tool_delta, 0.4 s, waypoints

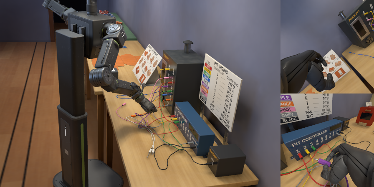R 128 872 1649, 39 78 48, 66 13 -74, 2, tips 15 28 90, 16 47 91, 6 38 53, -8 36 47, -18 35 43. L -216 640 2286, 33 94 7, -92 34 -21, 13, tips 14 -22 90, 14 -58 92, 5 -37 62, -8 -34 55, -18 -33 50. Base. Camera 994, 2 42 91, 100 -5 0

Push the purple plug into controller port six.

R509662524477498531498t503517491i503485490m500500500r500500500l500500500 L500500500500500500501t500500500i500500500m500500500r500500500l500500500 B500500500
